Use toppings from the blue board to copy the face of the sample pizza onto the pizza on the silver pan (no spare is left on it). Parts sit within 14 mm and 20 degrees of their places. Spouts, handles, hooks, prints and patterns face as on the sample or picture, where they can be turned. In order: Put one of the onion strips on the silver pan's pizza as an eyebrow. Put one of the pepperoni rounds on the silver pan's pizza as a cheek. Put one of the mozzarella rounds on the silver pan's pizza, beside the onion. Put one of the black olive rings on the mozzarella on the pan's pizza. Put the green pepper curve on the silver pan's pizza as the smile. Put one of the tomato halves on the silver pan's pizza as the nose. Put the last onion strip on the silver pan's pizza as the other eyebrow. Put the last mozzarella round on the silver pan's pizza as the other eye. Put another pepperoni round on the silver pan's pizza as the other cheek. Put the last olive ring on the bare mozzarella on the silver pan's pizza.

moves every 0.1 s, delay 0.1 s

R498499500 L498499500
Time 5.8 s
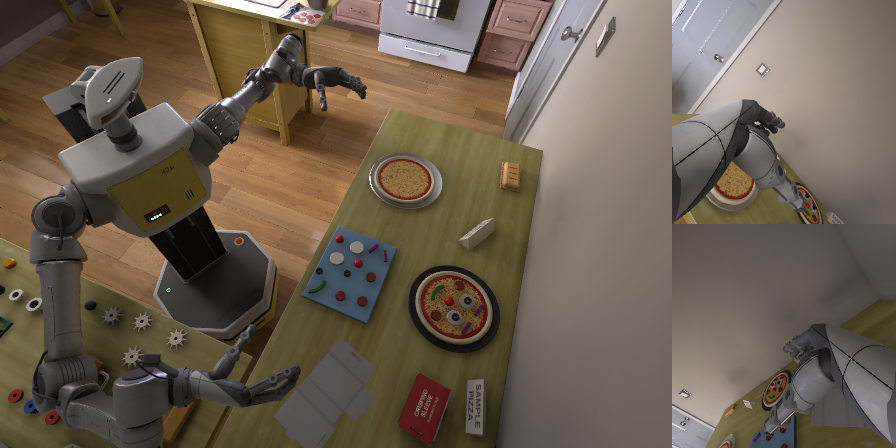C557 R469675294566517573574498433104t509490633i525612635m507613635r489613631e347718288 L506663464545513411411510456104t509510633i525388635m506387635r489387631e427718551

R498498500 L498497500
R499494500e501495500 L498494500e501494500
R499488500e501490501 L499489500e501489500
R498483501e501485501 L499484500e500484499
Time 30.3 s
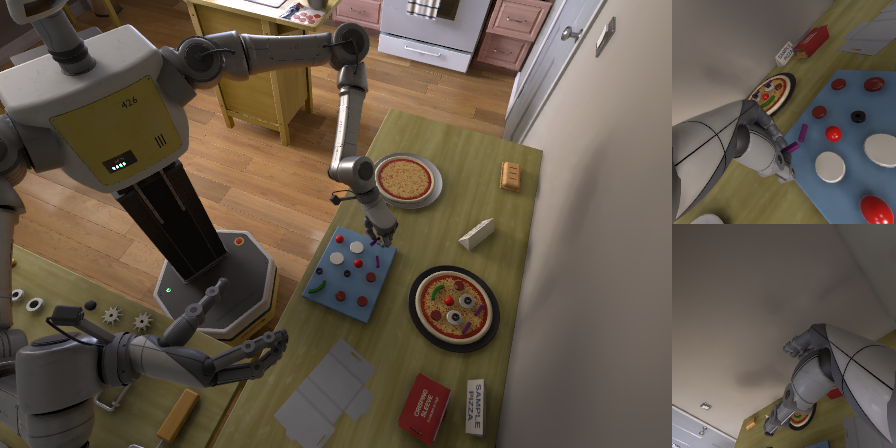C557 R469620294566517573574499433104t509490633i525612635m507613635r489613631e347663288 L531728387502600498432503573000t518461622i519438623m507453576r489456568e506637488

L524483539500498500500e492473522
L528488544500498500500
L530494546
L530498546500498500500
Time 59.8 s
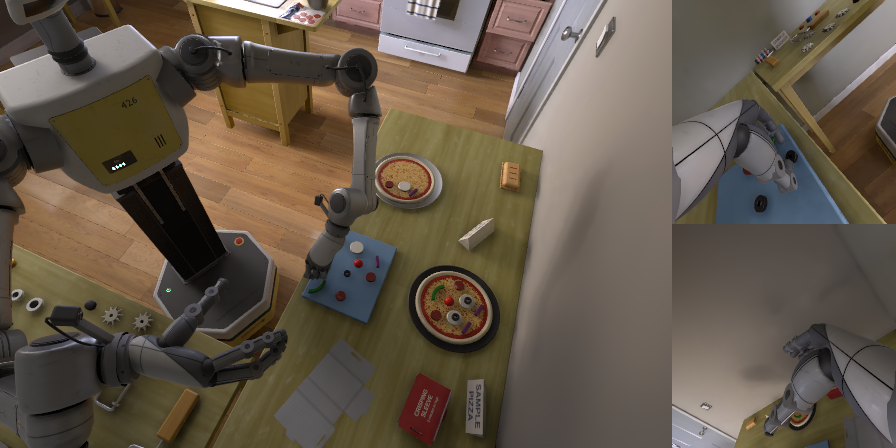C557 R469620294566517573574499433104t509490633i525612635m507613635r489613631e347663288 L489736365498600498554503584016t516472622i518427624m507453580r489457571e512643459

L499508500
L499505500
L499504501
hold
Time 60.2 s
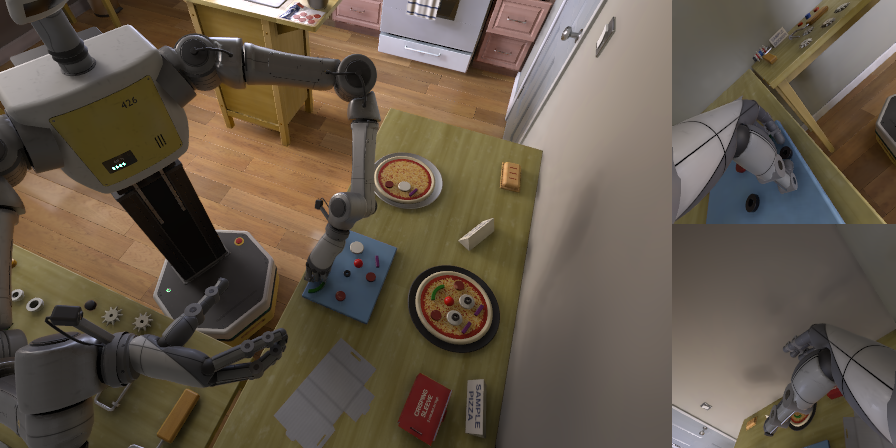C557 R469620294566517573574499433104t509490633i525612635m507613635r489613631e347663288 L488739365498600498554503584016t516472622i518427624m507453580r489457571e511645459

hold
Lt500499500i500501500
Lt500496500i500505500
hold
Lt501496500
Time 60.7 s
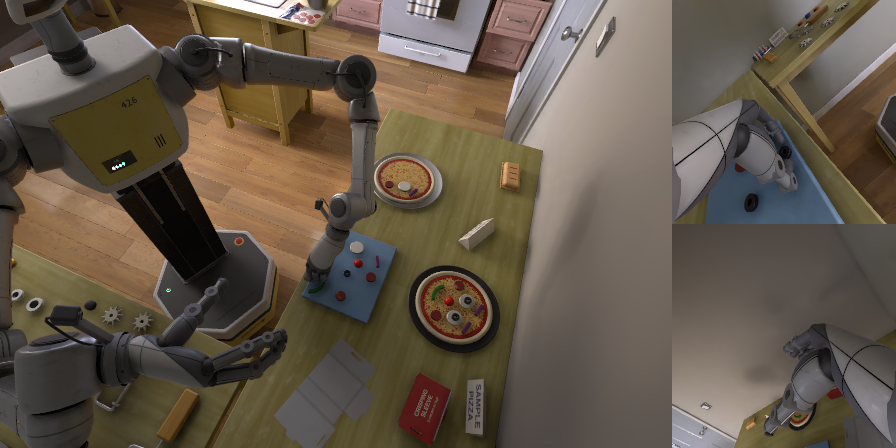C557 R469620294566517573574499433104t509490633i525612635m507613635r489613631e347663288 L488739365498600498554503584012t516470622i518429623m507453580r489457571e511645459

Lt501496500i501504500
Lt501496501i501504501
Lt500496501i500504501
Lt500501500i499500500m499500499
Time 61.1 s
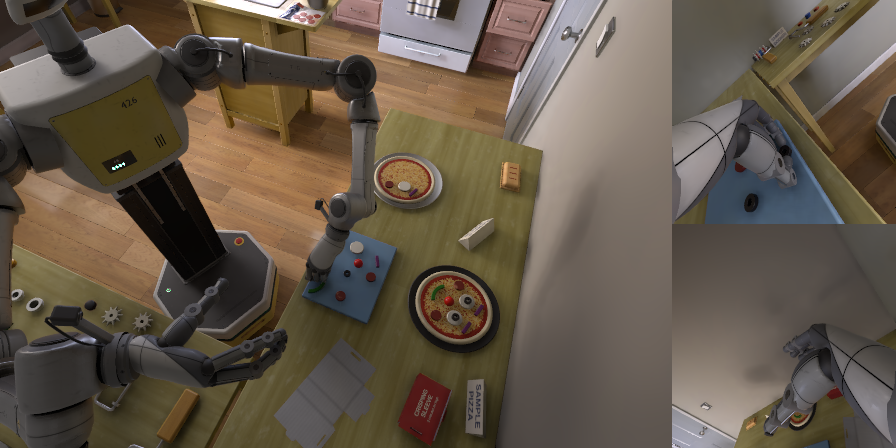C557 R469620294566517573574499433104t509490633i525612635m507613635r489613631e347663288 L488739365498600498554503584007t517466622i519433624m507453580r489457571e511645459

Lt500501499r500500499
L499499501i500499499
L499495500t500499500i500501500m500500499
L499492500
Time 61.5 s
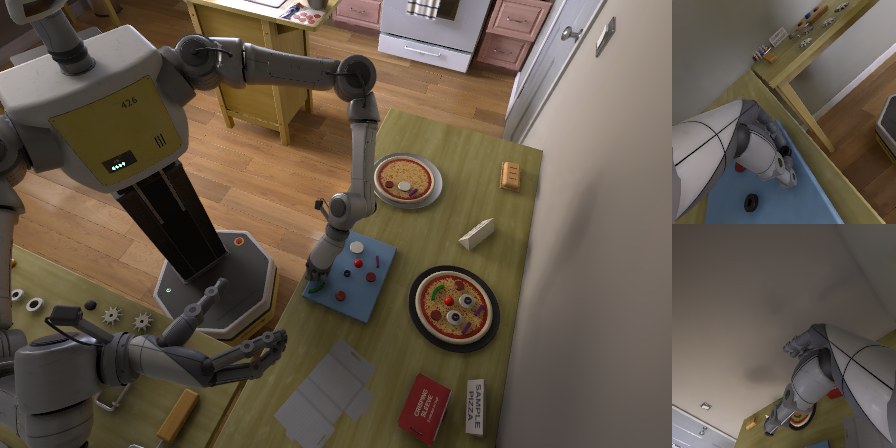C557 R469620294566517573574499433104t509490633i525612635m507613635r489613631e347663288 L488739365498600498554503584008t517467622i518432623m506453579r489457570e511644459

L499491501r500500499
L499490501
L499488500
L499488500
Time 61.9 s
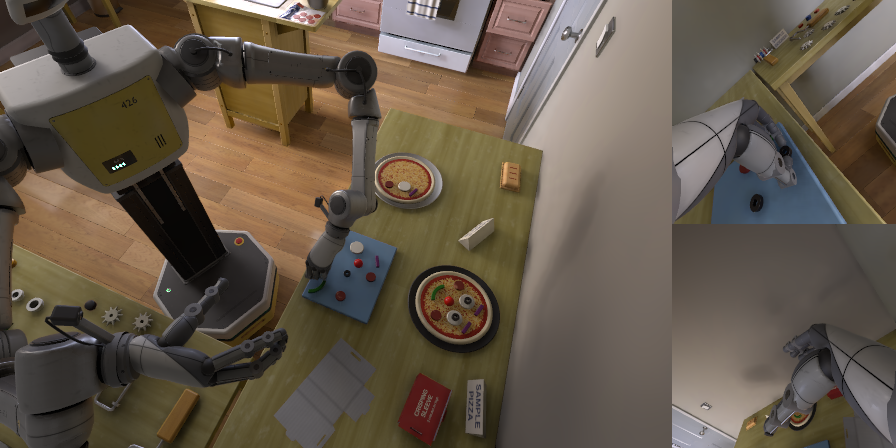C557 R469620294566517573574498433104t509490633i525612635m507613635r489613631e347663288 L488735365498600498554503584008t517467622i518433624m507453578r489457569e512641459

L499490500
L499494500
hold
hold
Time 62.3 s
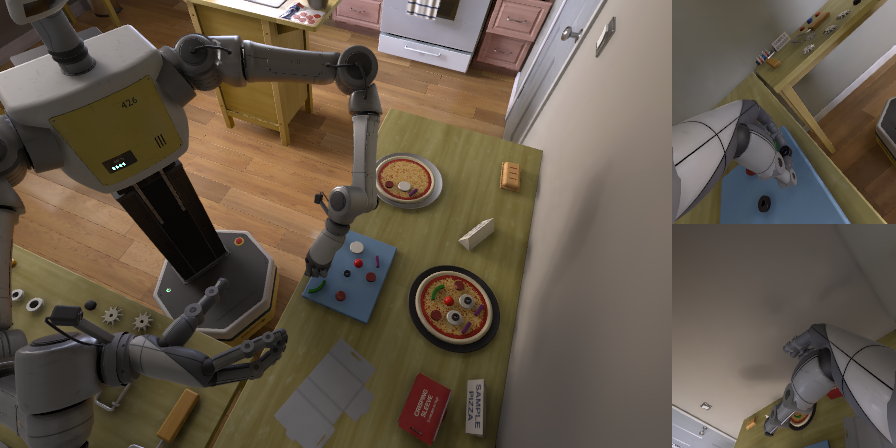C557 R469620294566517573574499433104t509490633i525612635m507613635r489613631e347663288 L488732365498600498554503584008t517467622i518433624m507453578r489457569e512639460

L501492503500498500500
L504485506500495500500
L512481515500491499500
L520481525500488500500
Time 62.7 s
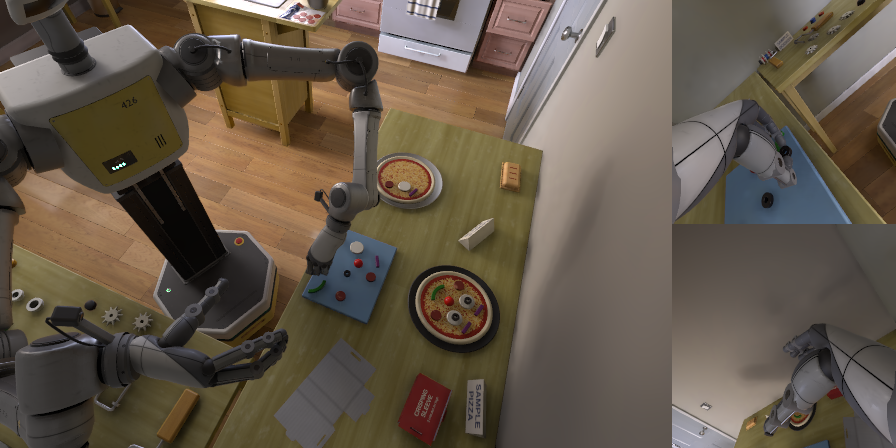C557 R469620294566517573574499433104t509490633i525612635m507613635r489613631e347663288 L490728367498600498550503587007t517467622i518433624m507453578r489457569e512634464

L528484533500486500500
L533488537500484500500
L535492538500484500500
L534495539501484500500
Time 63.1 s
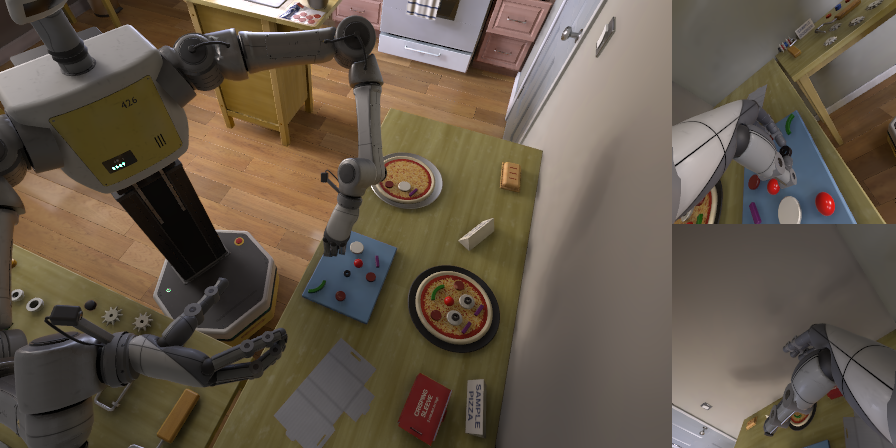C557 R469620294566517573574498433104t509490633i525612635m507613635r489613631e347663288 L503722381499600497530503595007t517467622i518433624m507453578r489457569e509628481

L534497539501484500500
L534498539500484500500
L534499540500484500500
L533499540500484499500
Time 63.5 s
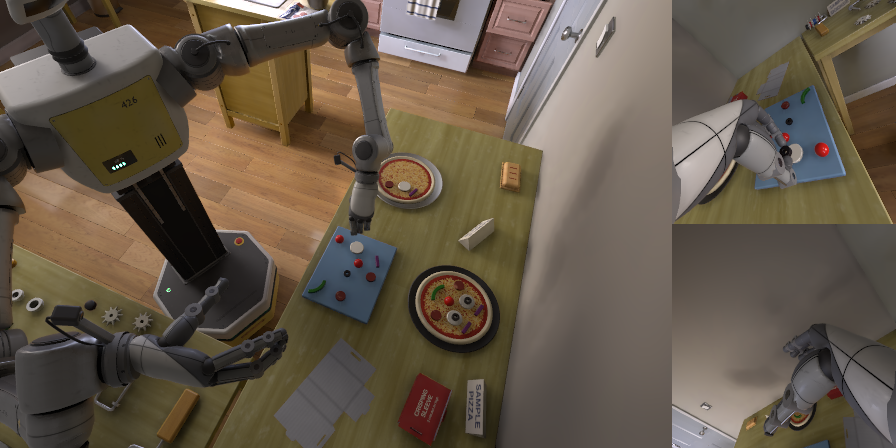C557 R469620294566517573574499433104t509490633i525612635m507613635r489613631e347663288 L519721398499600498506502600007t517467622i518433624m507453578r489457569e504624495

L533499540500483499500
L534500540500483499500
L533500540500484500500
L533501540500484500500
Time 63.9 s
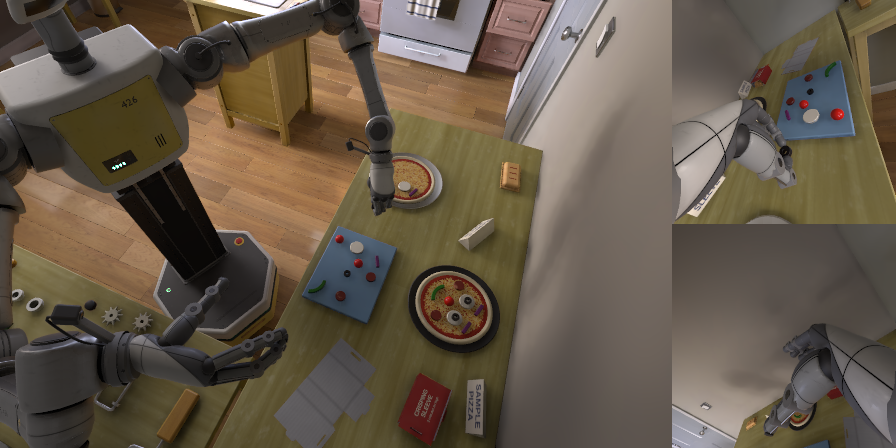C557 R469620294566517573574499433104t509490633i525612635m507613635r489613631e347663288 L534721415500600497482503598007t517467622i518433624m507453578r489457569e498622505

L533503540501484499500
L532505540501484499500
L531508539500484499500
L529511538500484499500
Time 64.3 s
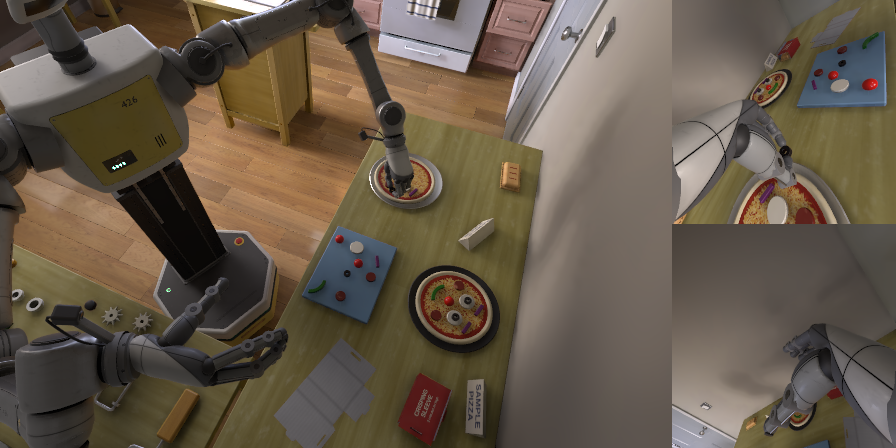C557 R469620294566517573574499433104t509490633i525612635m507613635r489613631e347663288 L549723432500600498459502591007t517467622i518433624m507453578r489457569e495623510

L523517532500486499500
L517521523500488499500
L509522513501492499500
L502519504501495499500
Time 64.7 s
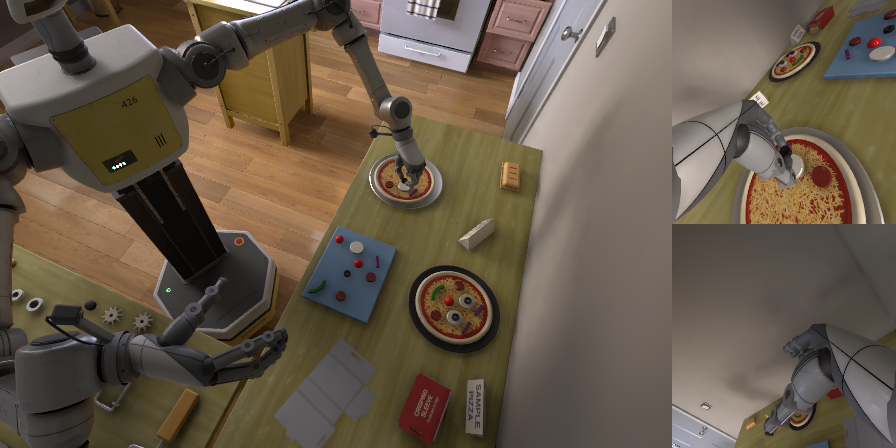C557 R469620294566517573574499433104t509490633i525612635m507613635r489613631e347663288 L559731444501600498442502581007t517467622i518433624m507453578r489457569e494629512

L498514500
L498509500
hold
L498500500t500501500i500499500
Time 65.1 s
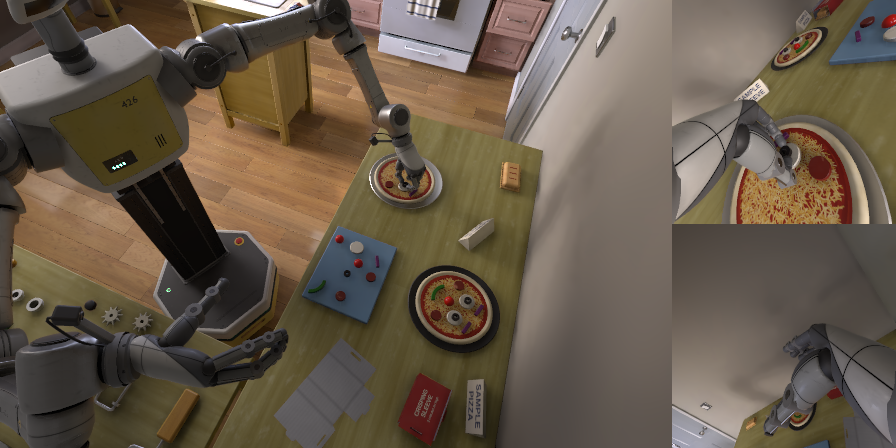C557 R469620294566517573574499433104t509490633i525612635m507613635r489613631e347663288 L559737444501600498440502580007t517467622i518433624m507453578r489457569e494633512

hold
Lt500502500i500498500
hold
Lt499504500i499496500m500500501r500500501
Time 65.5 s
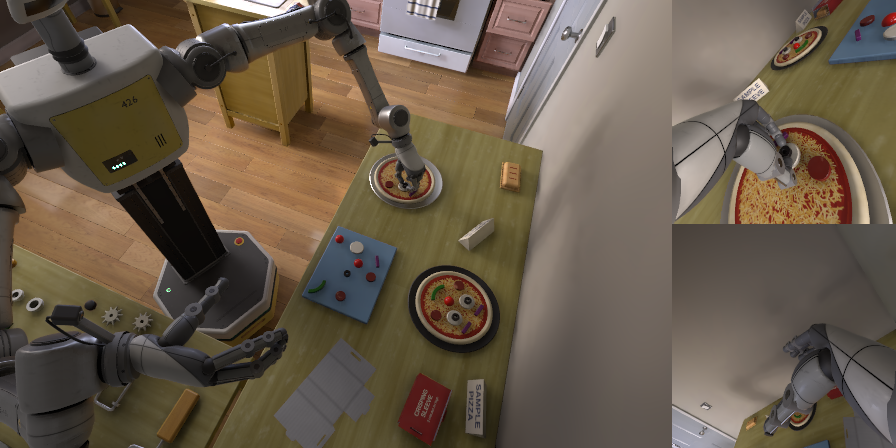C557 R469620294566517573574499433104t509490633i525612635m507613635r489613631e347663288 L559737444501600499440502580010t517468622i518431624m507453578r489457569e494633512

Li499496500
Lm500500501r500500502
Lm500500501
hold
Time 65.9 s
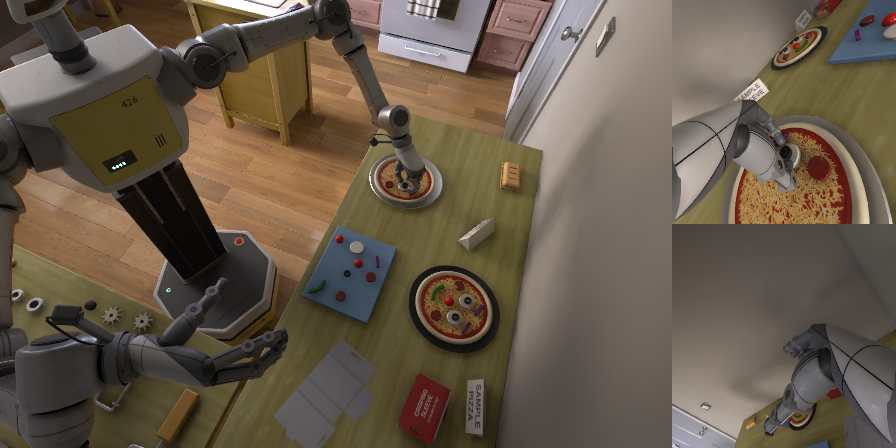C557 R469620294566517573574499433104t509490633i525612635m507613635r489613631e347663288 L559737444501600499440502580015t516472622i517427624m507453580r489457571e494633512

hold
L498491501t501496500i501504500
L498483500500501500500t500497499i500504499
L496478497500507500500t501488496i502512495m500500498r500500498
L493479494500513500500t500498500i500502500m500499500r500499500
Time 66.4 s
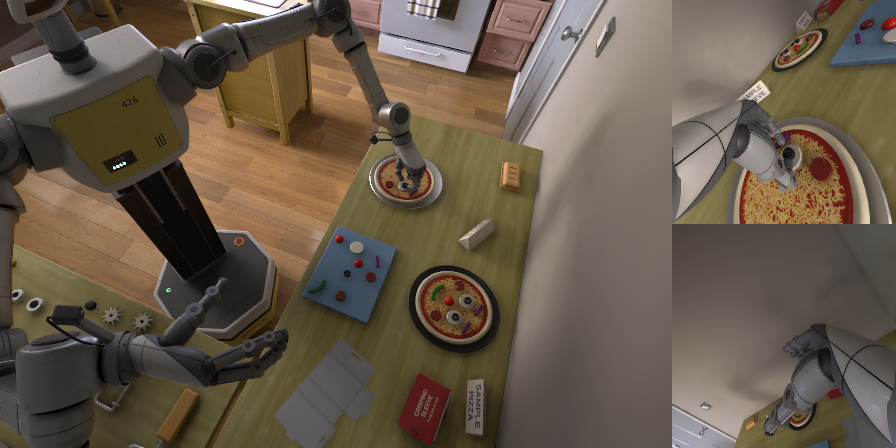C557 R469620294566517573574499433104t509490633i525612635m507613635r489613631e347663288 L559733444501600499441502581011t517469622i518430623m507453580r489457571e494628512

L489482488499517500500t500495500i501505499m500499500r500500499
L486485484499519500500t499503502i499497502m500500502r500500501
L485488482500520500500m500500501
L484490481500520501500i499497501
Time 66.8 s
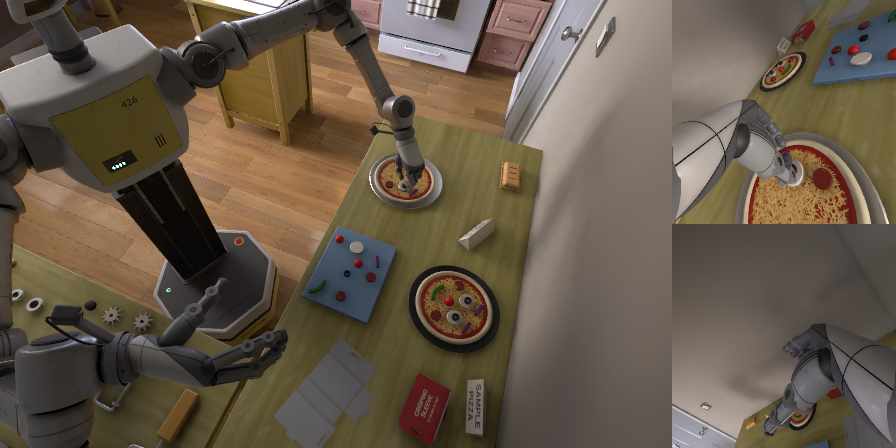C557 R469620294566517573574499433104t509490633i525612635m507613635r489613631e347663288 L555726438501600498464503593005t517465622i519434623m507453580r489457571e495626510

L483493480500519501500
L483494479500519500500t500501500
L483495479500520500500
L482496479500520501500
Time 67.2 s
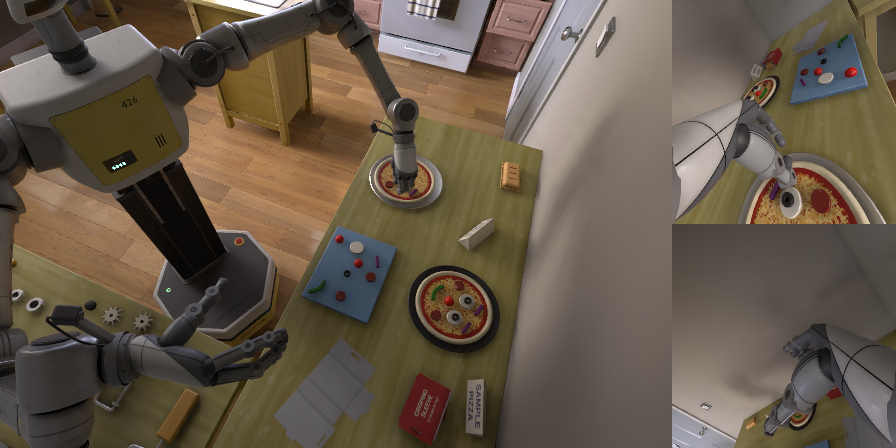C557 R469620294566517573574499433104t509490633i525612635m507613635r489613631e347663288 L548723430501600498492502600008t517467622i518432623m507453580r489457571e497627507

L483496479500519501500
L483496479500519500500
L483497479500519500500
L482498479500519501500
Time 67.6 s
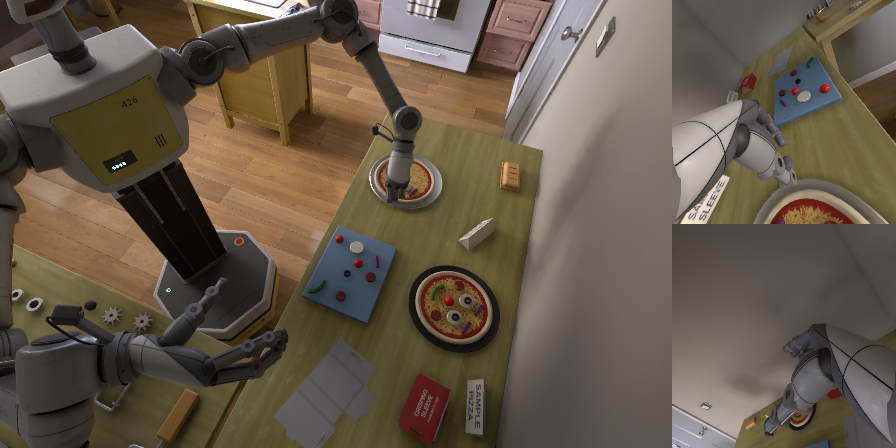C557 R469620294566517573574499433104t509490633i525612635m507613635r489613631e347663288 L541722421500600498521502598008t517467622i518432623m507453580r489457571e501630501

L483498479500519501500
L483498479500520500500
L483498479500520500500
L483498479500519500500
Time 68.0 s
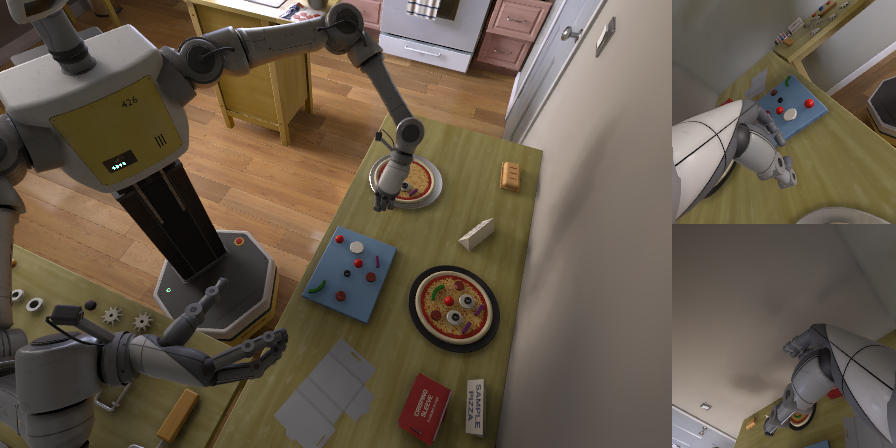C557 R469620294566517573574499433104t509490633i525612635m507613635r489613631e347663288 L534722412499600498549502587008t517467622i518432623m507453580r489457571e505634493

L483499479500519500500
L482499479500519500500
L482499479500519501500
L482498478500519501500
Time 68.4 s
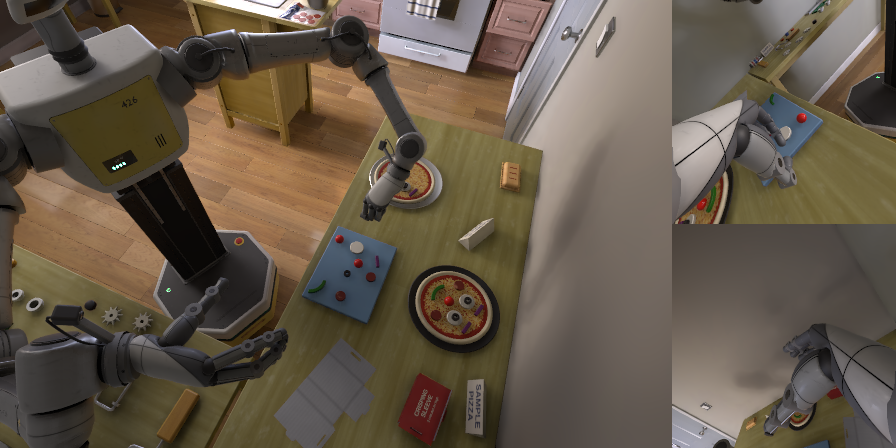C557 R469620294566517573574499433104t509490633i525612635m507613635r489613631e347663288 L527722403499600498571502570008t517467622i518432623m507453580r489457571e508638484

L483498478500520500500
L483498479500520500500
L483499479500519500500
L483499479500519500500
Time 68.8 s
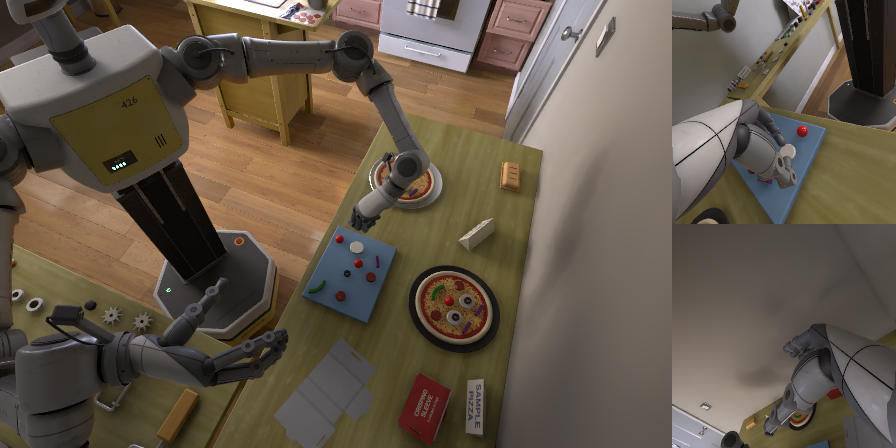C557 R469620294566517573574499433104t509490633i525612635m507613635r489613631e347663287 L520722393498600499589503546008t517467622i518432623m507453580r489457571e510641472

L482499479500519500500
L482499479501519500500
L482498479501519500500
L483498479500519499500
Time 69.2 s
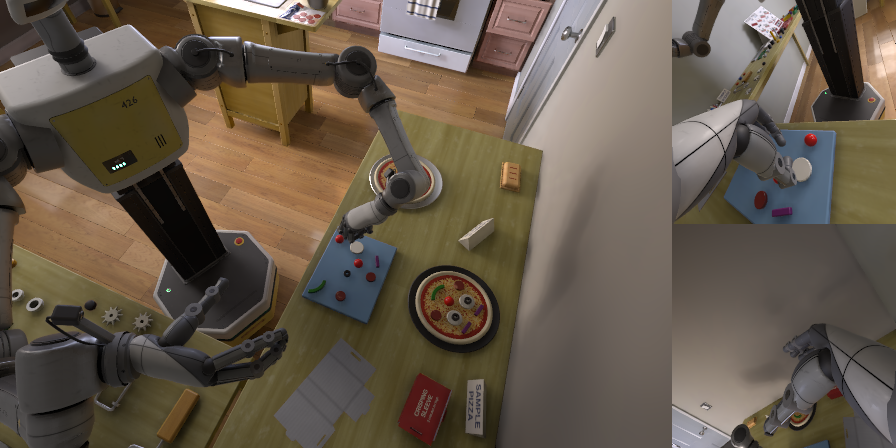C557 R469620294566517573574499433104t509490633i525612635m507613635r489613631e347663288 L513722384497600500598503519008t517467622i518432623m507453580r489457571e512644458

L483499479500519499500
L483500479500519500500
L483500479500519500500
L482500479500520500500
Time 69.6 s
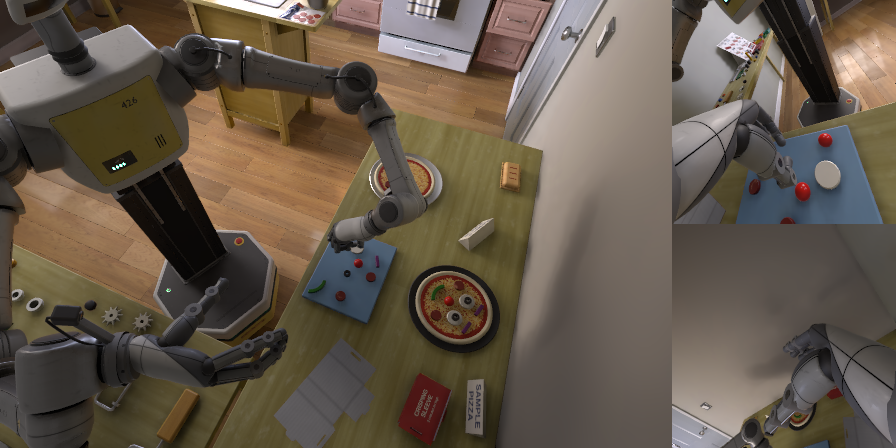C557 R469620294566517573574499433104t509490633i525612635m507613635r489613631e347663287 L506722375497600500600503490008t517467622i518432623m507453580r489457571e511645444

L482501479500520500500
L483501479500519500500
L483502480500519499500
L483502480500519499500
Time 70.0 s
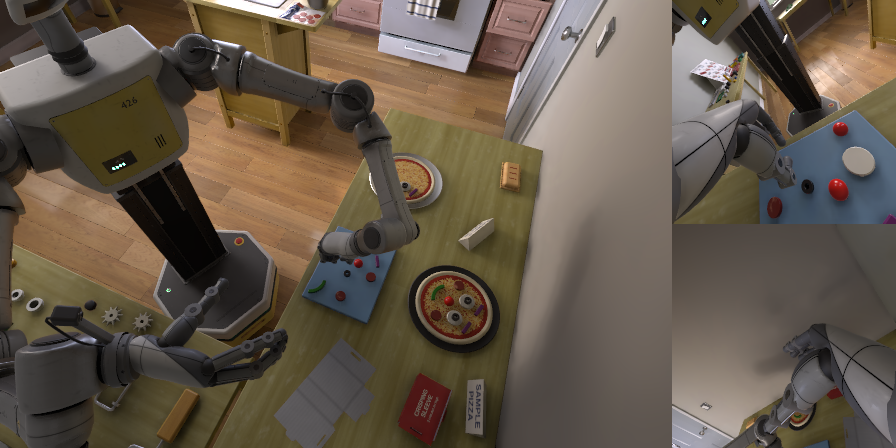C557 R469620294566517573574499433104t509490633i525612635m507613635r489613631e347663287 L499723366497600501593503462008t517467622i518432623m507453580r489457571e507646429

L483504480500519500500
L483505480500519500500
L484507481500519499500
L485508482500518499500
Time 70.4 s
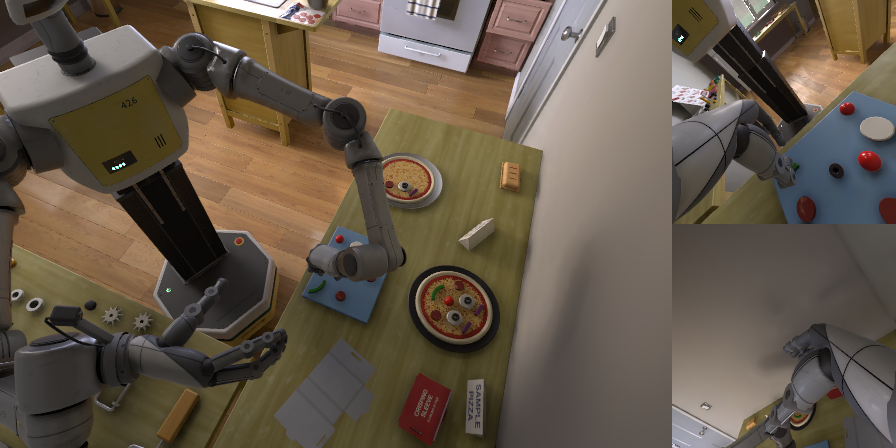C557 R469620294566517573574499433104t509490633i525612635m507613635r489613631e347663287 L492726357498600502578503437008t517467622i518432623m507453580r489457571e502648414

L488510487500516500500
L491511491500514500500
L495509495500510500500
L498507498499507499500
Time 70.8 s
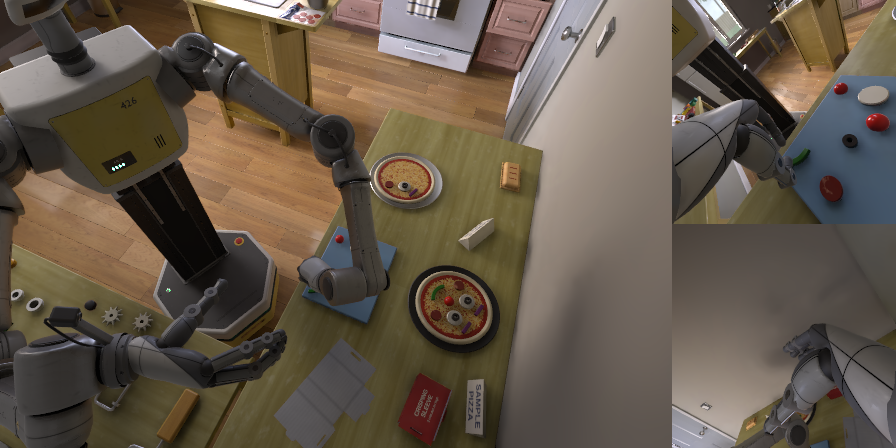C557 R469620294566517573574499433104t509490633i525612635m507613635r489613631e347663287 L488730352498600502562503421008t517467622i518432623m507453580r489457571e496650405

L499504501
L499501502500501500500
hold
L499499501
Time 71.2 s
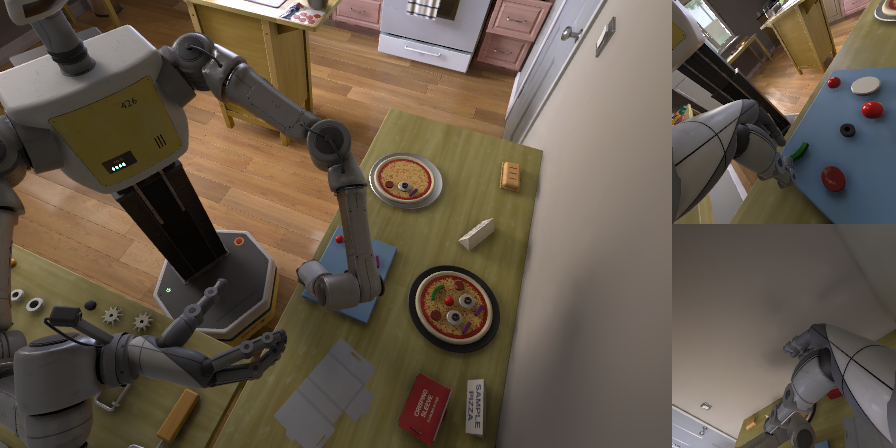C557 R469620294566517573574498433104t509490633i525612635m507613635r489613631e347663287 L487732351498600502558503419008t517467622i518432623m507453580r489457571e496651404

hold
L500503501
L500508502
L499511502
L499511501
